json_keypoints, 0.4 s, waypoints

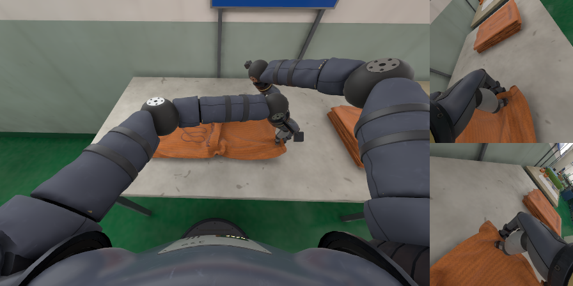R 675 -243 86, -1 3 -100, 35 -94 -3, 3, tips 15 34 125, 21 52 126, 4 53 127, -13 48 122, -28 49 109. L 459 -264 85, -1 3 -100, -35 94 4, 0, tips 15 -34 124, 22 -49 125, 3 -49 126, -13 -47 122, -28 -90 109. Base. Head 0 55. Camera 122 0 556, 57 0 -82, 0 -100 0
{"right": {"points": [675.7, -246.5, 205.8, 670.7, -232.7, 86.2, 678.7, -254.0, 85.6], "thumb": [15.1, 34.4, 125.1], "index": [20.7, 51.5, 126.0], "middle": [4.4, 53.0, 126.5], "ring": [-12.9, 47.8, 122.2], "little": [-28.1, 49.4, 109.5]}, "left": {"points": [460.2, -268.1, 204.9, 455.1, -254.8, 85.4, 462.1, -273.5, 84.6], "thumb": [14.6, -34.2, 124.5], "index": [22.3, -49.1, 125.3], "middle": [3.5, -49.1, 126.5], "ring": [-12.6, -47.3, 121.9], "little": [-27.8, -90.2, 108.9]}, "base": [0.0, 0.0, 0.000], "head": [0.001, 0.961]}

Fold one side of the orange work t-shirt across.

{"right": {"points": [675.8, -246.9, 245.8, 671.3, -234.3, 126.1, 678.2, -253.1, 125.5], "thumb": [17.2, 54.8, 118.0], "index": [19.5, 39.7, 121.2], "middle": [4.7, 44.9, 122.5], "ring": [-12.7, 47.8, 121.6], "little": [-28.0, 49.3, 109.5]}, "left": {"points": [459.7, -268.3, 244.3, 454.5, -254.9, 124.8, 461.5, -273.6, 124.0], "thumb": [17.2, -52.7, 118.1], "index": [19.6, -39.4, 121.6], "middle": [4.6, -42.2, 123.3], "ring": [-12.5, -47.1, 121.5], "little": [-27.3, -90.3, 108.9]}, "head": [-0.001, 0.960]}
